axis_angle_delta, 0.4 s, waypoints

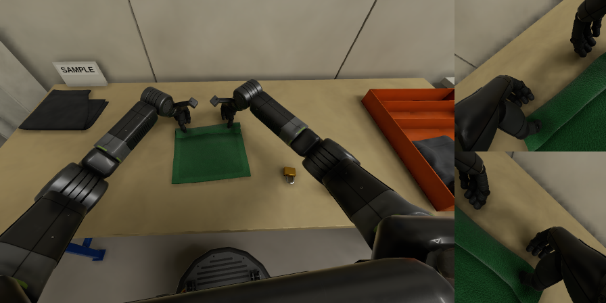R 639 -90 29, -6 10 -99, 98 17 -4, 40, tips 15 20 124, 21 74 125, 4 74 125, -13 75 122, -27 76 110. L 639 80 28, -7 -10 -99, -98 17 5, 40, tips 15 -19 124, 21 -74 125, 4 -75 125, -13 -75 122, -28 -77 110. Base. Head -8 52. Camera 83 -10 586, 58 -9 -81, -14 -99 0

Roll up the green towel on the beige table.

right position: -0.1 0.1 -0.6; gripper: 3.9; thumb: 0.0 0.0 0.0; index: 0.0 0.0 0.0; middle: 0.0 0.0 0.0; ring: 0.0 0.0 0.0; little: 0.0 0.0 0.0
left position: 0.0 0.0 -0.6; gripper: 4.0; thumb: 0.0 0.0 0.0; index: 0.0 0.0 0.0; middle: 0.0 0.0 0.0; ring: 0.0 0.0 0.0; little: 0.0 0.0 0.0
base: 0.0 0.0 0.0
